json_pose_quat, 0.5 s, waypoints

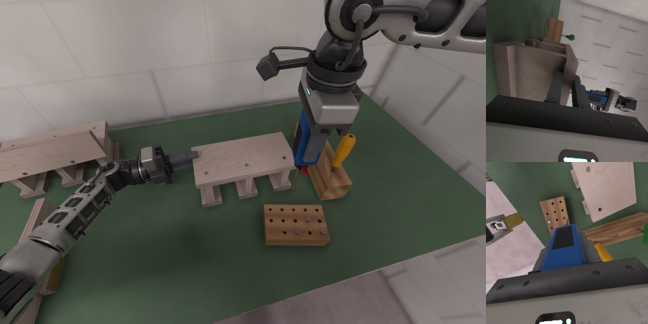R 380 -113 270, 1 0 -100, 100 1 1, 42. L 488 136 107, 31 -95 0, -1 0 100, 18. Base. Head 0 50. Camera 117 0 534, 64 1 -77, 1 -100 0
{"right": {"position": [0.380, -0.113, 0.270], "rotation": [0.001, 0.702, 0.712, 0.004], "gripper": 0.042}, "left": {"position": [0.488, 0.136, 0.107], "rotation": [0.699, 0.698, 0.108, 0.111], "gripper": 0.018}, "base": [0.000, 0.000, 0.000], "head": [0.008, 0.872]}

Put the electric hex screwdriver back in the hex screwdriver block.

{"right": {"position": [0.339, -0.165, 0.219], "rotation": [0.001, 0.651, 0.759, 0.002], "gripper": 0.032}, "left": {"position": [0.487, 0.137, 0.102], "rotation": [0.698, 0.700, 0.108, 0.109], "gripper": 0.000}, "head": [0.010, 0.872]}
